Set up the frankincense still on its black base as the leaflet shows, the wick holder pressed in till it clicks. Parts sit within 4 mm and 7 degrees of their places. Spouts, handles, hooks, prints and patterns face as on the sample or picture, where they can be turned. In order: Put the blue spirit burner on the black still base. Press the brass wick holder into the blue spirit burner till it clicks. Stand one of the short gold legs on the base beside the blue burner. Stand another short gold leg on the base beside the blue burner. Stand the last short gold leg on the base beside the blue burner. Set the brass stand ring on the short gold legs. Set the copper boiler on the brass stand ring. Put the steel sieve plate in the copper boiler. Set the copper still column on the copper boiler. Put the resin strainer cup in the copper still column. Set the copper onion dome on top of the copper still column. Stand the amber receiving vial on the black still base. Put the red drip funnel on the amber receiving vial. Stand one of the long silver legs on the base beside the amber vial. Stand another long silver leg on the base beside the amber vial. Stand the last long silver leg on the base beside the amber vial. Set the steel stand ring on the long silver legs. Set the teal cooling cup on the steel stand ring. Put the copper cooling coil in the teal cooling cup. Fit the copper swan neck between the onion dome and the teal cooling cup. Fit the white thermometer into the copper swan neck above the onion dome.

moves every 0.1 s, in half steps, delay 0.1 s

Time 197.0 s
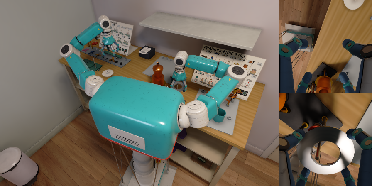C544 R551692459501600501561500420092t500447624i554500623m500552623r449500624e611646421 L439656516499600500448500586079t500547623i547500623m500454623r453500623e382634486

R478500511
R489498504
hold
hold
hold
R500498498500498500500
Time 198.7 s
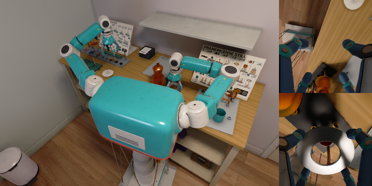C544 R545697462500600500566500425092t500447624i554500623m500552623r449500623e607649425 L439656516499600500448500586079t500547623i547500623m500454623r453500623e382634486

Ri480498499r518498499
Ri480498499r518498499
Ri480498499r518498499
Ri480498499r518498499
R500498500t500505500i488499500m500489500r511499500
R500496500t500501500i498500500m500498500r502500500
Rt500499500i501500500m500501500r499500500
Rt500497500i502500500m500502500r498500500
Rt500496500i503500500m500503500r497500500
Rt500494500i506500500m500506500r493500500
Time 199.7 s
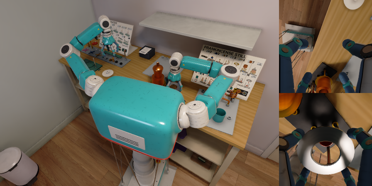C544 R545697462500600500566500425096t500445624i556500623m500554623r447500623e606649425 L439656516499600500448500586079t500547623i547500623m500454623r453500623e382634486

R500492498t500494500i508500500m500508500r491500500
R500480498i504500500
R505466495
R521454485
R539454472
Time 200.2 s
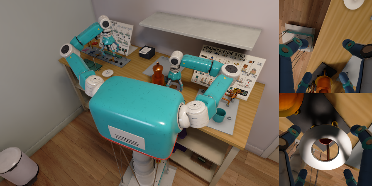C544 R546693462500600501566500425110t500438624i562500623m500562624r438500624e607647424 L439656516499600500448500586079t500547623i547500623m500454623r453500623e382634486

R562466460
R577484450
R584502445
R585518443
R583526443498500498500
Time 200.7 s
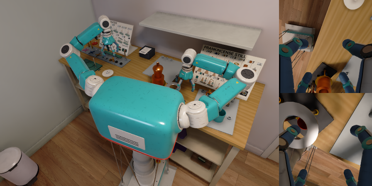C544 R563687451500600501566500425111t500438624i562500623m500562624r438500624e620644408 L439656516499600500448500586079t500547623i547500623m500454623r453500623e382634486

R583532443
R582536445
R580536444
R578536444
R580538446
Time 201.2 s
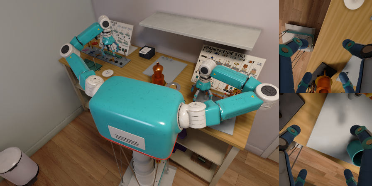C544 R586696435501600500566499425111t500438624i562500623m500562624r438500624e630646379 L439656516499600500448500586079t500547623i547500623m500454623r453500623e382634486

R580540446
R576536448
R566530454
R553524464
R537516474
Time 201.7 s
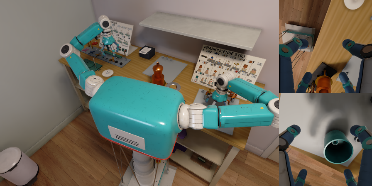C544 R607707421501600499567499425111t500438624i562500623m500562623r438500624e629641354 L439656516499600500448500586079t500547623i547500623m500454623r453500623e382634486

R523508484
R509502493
hold
hold
hold
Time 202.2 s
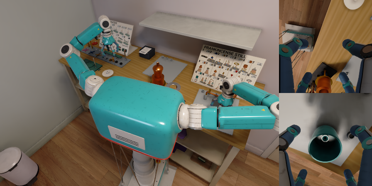C544 R612710417501600499567498425111t500438624i562500623m500562623r438500624e628639349 L439656516499600500448500586079t500547623i547500623m500454623r453500623e382634486

R498506498t500503500i498500500m500499500r501500500
R498516498t500511500i490500500m500490500r510500500
R498524500t500512500i489500500m500489500r511500500
R498526500i489500500m500489500r511500500
R498520500t500505500i496500500m500496500r504500500
R498512498t500503500i496500500m500496500r504500500
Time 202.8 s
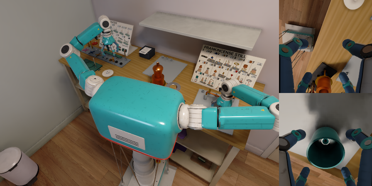C544 R612715417502600499567498426090t500449624i552500623m500552623r447500624e629641350 L439656516499600500448500586079t500547623i547500623m500454623r453500623e382634486

R500504498t500494500
Rt500499500i490500500m500490500r510500500
Rt500502500i498500500m500498500r502500500
Rt500503500i497500500m500498500r502500500
Rt500503500i497500500m500497500r503500500
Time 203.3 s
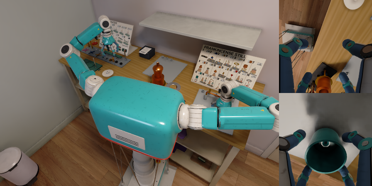C544 R612717417502600499567498425083t500449624i545500623m500545624r455500624e629642350 L439656516499600500448500586079t500547623i547500623m500454623r453500623e382634486

Rt500509500i488500500m500488500r512500500
Rt500511500
Rt500511500i488500500m500488500r512500500
Rt500512499i501500499m500500499r500500499
Rt500502499i495500499m500495499r505500499
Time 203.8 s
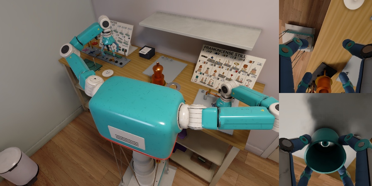C544 R612717417502600499567498425065t500460624i538500624m500538624r461500624e629642350 L439656516499600500448500586079t500547623i547500623m500454623r453500623e382634486

Rt500506498i488500497m500488497r512500497
Rt500509497i480500495m500479494r519500495
R498494500t500511497i480500494m500479494r520500494
R498482500
R496466501
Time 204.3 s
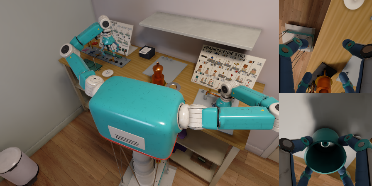C544 R612716417501600499567498425062t500462623i537500623m500537623r462500623e629642350 L439656516499600500448500586079t500547623i547500623m500454623r453500623e382634486

R484448510i481501495r519501495e498486510
R466434521498500500500i481501495r519501495e504490525
R448428534e509500546
R434430544
R425436548
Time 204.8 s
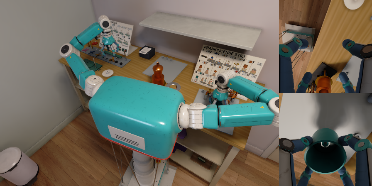C544 R603701423502600499567498425062t500462623i537500623m500537623r462500623e630640355 L439656516499600500448500586079t500547623i547500623m500454623r453500623e382634486

R420442552
R418446553
R416450553i481501495r519501495
R414454551i481501495r519501495e476490609
R414458551i481501495r519501495
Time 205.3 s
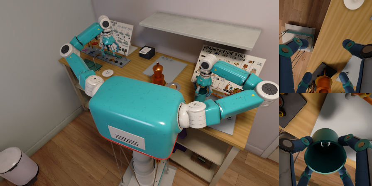C544 R581686438502600499567498425062t500462623i537500623m500537623r462500623e629643383 L439656516499600500448500586079t500547623i547500623m500454623r453500623e382634486

R414460553i481502495r519502495
R414464555i481502495r519502495
R412472556i481502495r519502495
R413482557i481502495r519502495
R425496548i481502495r519502495
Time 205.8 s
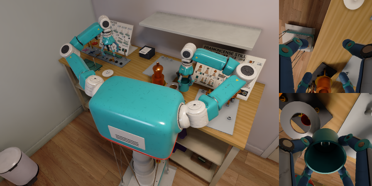C544 R558678453501600499566498425062t500462623i537500623m500537623r462500623e617639412 L439656516499600500448500586079t500547623i547500623m500454623r453500623e382634486

R441506539i481502495r519502495
R459508526i481502495r519502495
R475506516i481502495r519502495
R489502506i481502495r519502495
Ri481502495r519502495
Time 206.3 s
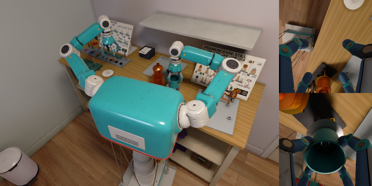C544 R545680462501600499566498425062t500462623i537500623m500537623r462500623e605639425 L439656516499600500448500586079t500547623i547500623m500454623r453500623e382634486

R498498498502500500500i481502495r519502495
Ri481503495r519503495
Ri481503495r519503495
R500498498i481503495r519503495
R500502500502500500500i481503495r519503495
R500506500i481503495r519503495
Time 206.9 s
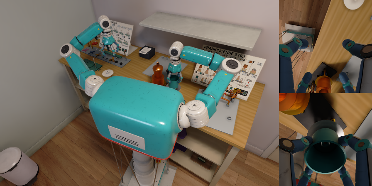C544 R545680462501600500566499425062t500462623i537500623m500537623r462500623e605639425 L439656516499600500448500586079t500547623i547500623m500454623r453500623e382634486

R500508498i481503495r519503495
R500508498i481503495r519503495
R500508498i481503495r519503495
R498508498i481503495r519503495
R498504498i481503495r519503495
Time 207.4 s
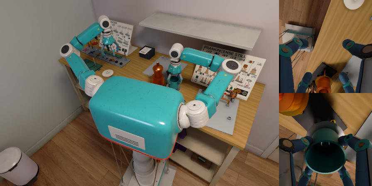C544 R546683462501600501566500425062t500462623i537500623m500537623r462500623e605641425 L439656516499600500448500586079t500547623i547500623m500454623r453500623e382634486

Ri481503495m500481495r519503495
R500496498i481503495r519503495
Ri481503495r519503495
Ri481503495r519503495
Ri481503495r519503495
Ri481503495r519503495
Ri481503495r519503495
R498498500t500506499i489502498m500489498r511502498
R498496500t500501500i499500500m500499500r501500500
Rt500499500i501500500m500501500r499500500
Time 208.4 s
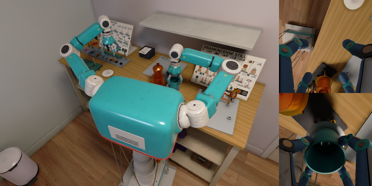C544 R545683462501600501566500425062t500462623i537500623m500537623r462500623e605641425 L439656516499600500448500586079t500547623i547500623m500454623r453500623e382634486

Rt500497500i502500500m500502500r498500500
Rt500496500i503500500m500503500r497500500
Rt500493500i508500500m500507500r493500500
R500490498m500508500r493500500
R500478498m500506500
R505464497t500498500
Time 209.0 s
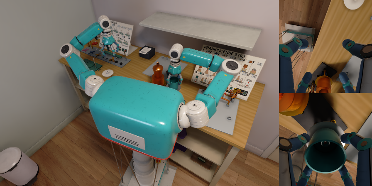C544 R545683463501600501566500425076t500455623i544500624m500544624r456500623e605641425 L439656516499600500448500586079t500547623i547500623m500454623r453500623e382634486

R515450496500500498500e507462485
R533446495503500496500e515446470
R560454494505500497500
R583470491504500499500
R597492490504500499500
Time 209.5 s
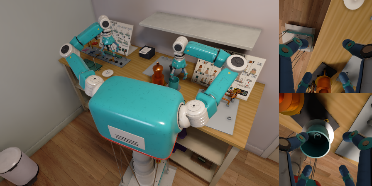C544 R553671462503600502566500425080t500453623i547500623m500547623r453500623e609631419 L439656516499600500448500586079t500547623i547500623m500454623r453500623e382634486

R603510491505500497500
R603520491505500495500
R601526491
R601532491505500497500
R601534491505500497500
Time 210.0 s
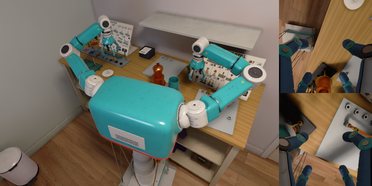C544 R581674459505600506566501425080t500453623i547500623m500547623r453500623e622636401 L439656516499600500448500586079t500547623i547500623m500454623r453500623e382634486

R601534491505500495500
R601534492505500495500
R600536494505500497500
R600536494505500497500
R600534494505500497500
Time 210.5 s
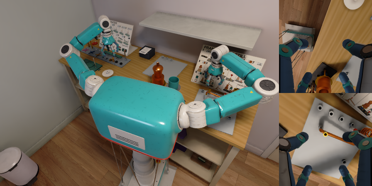C544 R609685457508599510567502425080t500453623i547500623m500547623r453500623e629641385 L439656516499600500448500586079t500547623i547500623m500454623r453500623e382634486

R600534494505500495500
R598536494505500495500
R594534493505500497500
R582530493505500497500
R566522495
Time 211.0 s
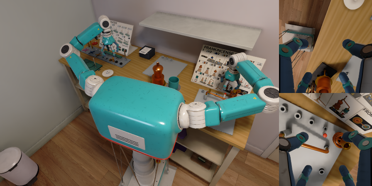C544 R636695455511598513567503426080t500453623i547500623m500547623r453500623e631645376 L439656516499600500448500586079t500547623i547500623m500454623r453500623e382634486

R545514497
R527508498
hold
hold
hold
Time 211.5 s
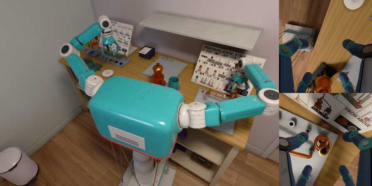C544 R648699455512598515567503426080t500453623i547500623m500547623r453500623e631647375 L439656516499600500448500586079t500547623i547500623m500454623r453500623e382634486

hold
R498508498t500503500i497500500m500497500r503500500
R499518496498500502500t500512500i489500500m500489500r512500500
R500522498491500507500t500512500i488500500m500488500
R502522500482502513500t500512500i488500500m500488500r512500500
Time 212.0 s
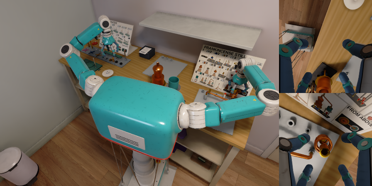C544 R647702454511599513567502426069t500459623i542500624m500542624r459500623e631648375 L439656516499600500448500586079t500547623i547500623m500454623r453500623e382634486

R500518502479500515500t500512500i488500500m500488500r512500500
R500510502482500513500t500512500i487500500m500487500r512500500
R500502500489500506500t500503499i496500499m500496499r504500499
R498500498t500506498i490500497m500490497r510500497
R498498498t500501499i498500499m500498499r502500499
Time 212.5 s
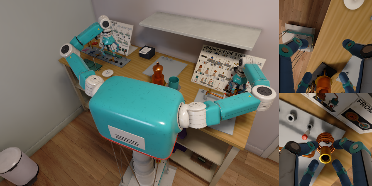C544 R647706454501600498566498425040t500474623i527500623m500527623r473500623e630651385 L439656516499600500448500586079t500547623i547500623m500454623r453500623e382634486

Rt500505499i493500498m500493498r506500498
Rt500507498i491500497m500491497r508500497
Rt500498501i502500501m500502501r498500501
Rt500498501i502500501m500502501r498500501
Rt500501500i498500500m500498500r502500500
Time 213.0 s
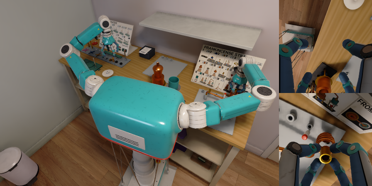C544 R647706454501600498566498425029t500478622i521500621m500521621r479500621e630651385 L439656516499600500448500586079t500547623i547500623m500454623r453500623e382634486

Rt500503501i498500501m500498501r502500501
hold
Rt500502501i499500502m500498502r501500502
Rt500504500i497500501m500497501r503500501
Rt500505500i496500500m500496500r504500500
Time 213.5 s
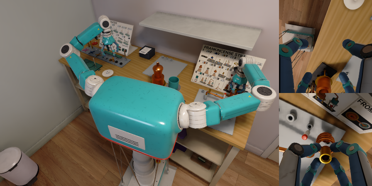C544 R647706454501600498566498425026t500480623i520500623m500520623r480500623e630651385 L439656516499600500448500586079t500547623i547500623m500454623r453500623e382634486

Rt500505500i495500500m500495500r505500500
Rt500504500i495500500m500495500r505500500
Rt500505500i495500500m500495500r505500500
Rt500499500i494500500m500499500r505500500
Rt500503499i495500498m500495498r504500498
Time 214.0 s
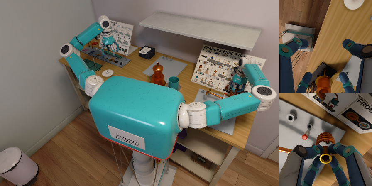C544 R647706454501600499566498425017t500486624i515500624m500515624r485500624e630651385 L439656516499600500448500586079t500547623i547500623m500454623r453500623e382634486

Rt500508495i488500493m500487493r511500494
Rt500514493i482500488m500480489r518500489
Rt500514492i480500488m500479488r519500488
R500490498i481500489m500480489r519500489
R500482498
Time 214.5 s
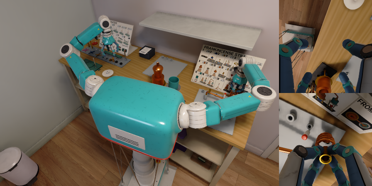C544 R647706454501600498566498425014t500487623i513500623m500514623r486500623e630651385 L439656516499600500448500586079t500547623i547500623m500454623r453500623e382634486

R500468500
R498452500500498500500
R492440499500496500500
R482436497500492500500
R464434498500488500500
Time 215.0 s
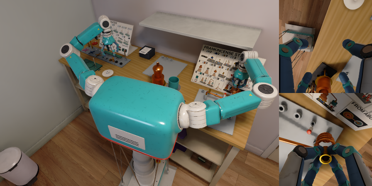C544 R646695454501600499568498427014t500487623i513500623m500514623r486500623e629648385 L439656516499600500448500586079t500547623i547500623m500454623r453500623e382634486

R443434501500486500500
R427436502500486500500
R416442502500486500500
R410448503500484500500
R406452503500484500500
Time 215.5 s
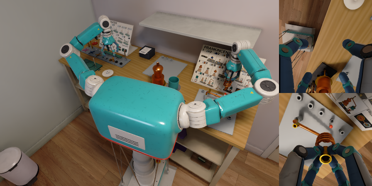C544 R628679455501600499577498436014t500487623i513500623m500514623r486500623e629641385 L439656516499600500448500586079t500547623i547500623m500454623r453500623e382634486

R404452502500484502500
R406452503500484502500e488474522
R409454501500486500500e484460522
R406454503500484500500e479454527
R406454503500484500500e474452532
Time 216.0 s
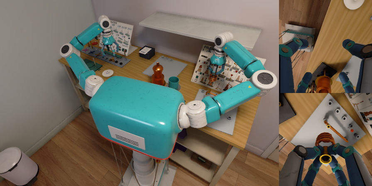C544 R603667457502600500586498449014t500487623i513500623m500514623r486500623e626634391 L439656516499600500448500586079t500547623i547500623m500454623r453500623e382634486

R406454503500484500500e474462536
R406454503500484500500e469464541
R406456505500484500500e463456538
R404460506500486500500e459458542
R402466506500486500500e456468547
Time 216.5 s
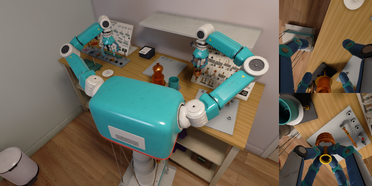C544 R577655459502600500593498462014t500487623i513500623m500514623r486500623e617622401 L439656516499600500448500586079t500547623i547500623m500454623r453500623e382634486

R402476506500484500500
R403486508500484500500
R414496508500488502500
R428504506502492502500
R449508504
